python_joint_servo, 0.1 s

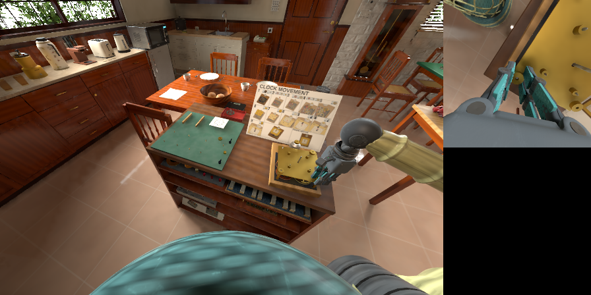R joints 126 99 61 141 -88 -99 142, 406 -438 103, 0 0 -100, 99 -14 0, 19. Torso joints 607. Base. Camera 130 -10 607, 70 -8 -71, -11 -99 0
arm.servo_j([2.207, 1.729, 1.067, 2.469, -1.529, -1.724, 2.475])
arm.gripper.move(0.019)
torso.move(0.607)
base.move(0.000, 0.000, 0.000)

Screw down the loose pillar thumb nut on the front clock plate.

arm.servo_j([2.208, 1.728, 1.068, 2.469, -1.527, -1.724, 2.484])
arm.gripper.move(0.030)
